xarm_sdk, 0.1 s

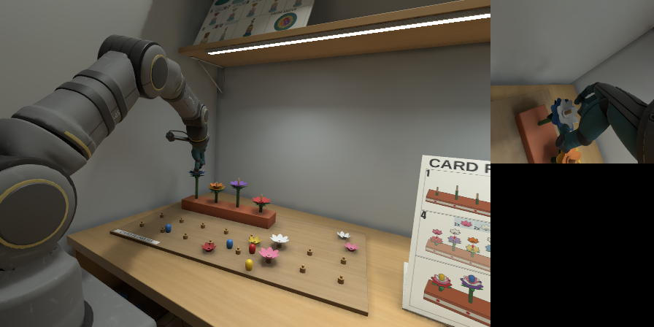R 613 253 143, 4 -2 -100, 83 55 2, 28, tips 13 11 90, 13 68 91, 5 37 62. Base. Camera -11 -340 314, 83 54 -16, 55 -83 5
arm.set_servo_cartesian([612.8, 253.5, 142.9, 178.7, 2.4, 123.4])
arm.set_gripper_position(299)
arm.move_thumb(13.0, 11.1, 90.4)
arm.move_index(13.0, 67.5, 91.2)
arm.move_middle(5.4, 36.6, 62.4)
base.move(0.0, 0.0, 0.0)

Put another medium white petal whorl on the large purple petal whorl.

arm.set_servo_cartesian([613.0, 252.9, 153.2, 178.7, 2.4, 123.4])
arm.set_gripper_position(302)
arm.move_thumb(12.5, 11.0, 90.6)
arm.move_index(12.8, 67.7, 91.1)
arm.move_middle(5.4, 36.6, 62.5)
base.move(0.1, 0.0, 0.0)
